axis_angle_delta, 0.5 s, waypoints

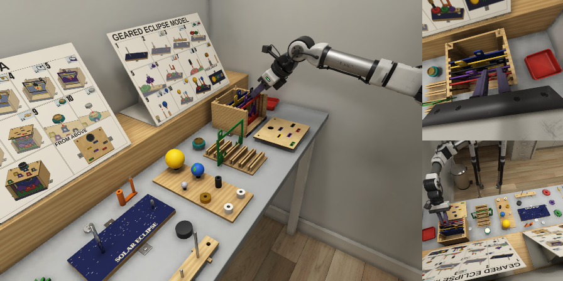R 869 -279 872, 63 10 -77, 16 -99 0, 19. Base. Camera 348 462 1260, 60 -58 -55, -71 -70 -4

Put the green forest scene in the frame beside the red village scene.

position: 0.0 0.0 0.2; rotation: 0.30 0.95 -0.11 0.4; gripper: 3.6
